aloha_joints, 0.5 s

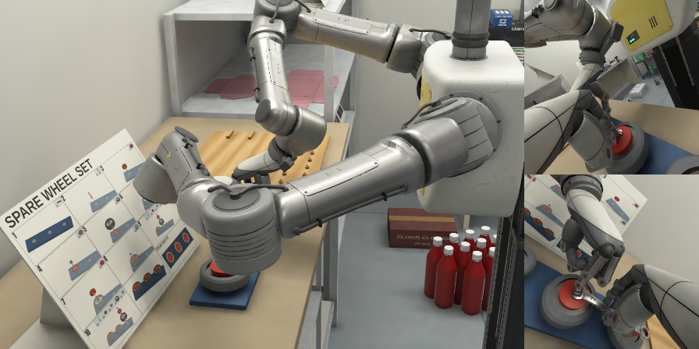R joints 106 25 -97 115 -118 86 -54, 483 27 73, 5 -4 -100, 98 -16 6, 9, tips 16 36 134, 26 61 135, 7 61 135, -11 47 60. L joints 65 56 -62 105 136 -69 -68, 494 98 76, -24 -24 -94, 46 82 -33, 0, tips 23 -48 87, 19 -51 134, 7 -47 80, -11 -44 71. Torso joints 657. Base. Camera 186 1227 708, 20 -89 -41, -98 -20 -4
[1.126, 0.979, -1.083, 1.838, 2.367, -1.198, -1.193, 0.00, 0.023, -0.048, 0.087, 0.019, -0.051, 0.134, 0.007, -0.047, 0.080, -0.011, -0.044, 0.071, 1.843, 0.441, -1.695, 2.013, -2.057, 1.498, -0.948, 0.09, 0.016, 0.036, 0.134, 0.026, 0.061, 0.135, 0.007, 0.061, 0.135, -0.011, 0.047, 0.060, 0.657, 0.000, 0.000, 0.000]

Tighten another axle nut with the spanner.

[1.122, 0.975, -1.090, 1.837, 2.357, -1.192, -1.196, 0.00, 0.022, -0.048, 0.087, 0.018, -0.052, 0.134, 0.007, -0.047, 0.080, -0.011, -0.044, 0.071, 1.843, 0.420, -1.686, 2.000, -2.025, 1.538, -0.899, 0.00, 0.011, 0.049, 0.129, 0.024, 0.054, 0.132, 0.007, 0.056, 0.133, -0.011, 0.046, 0.060, 0.657, 0.000, 0.000, 0.000]
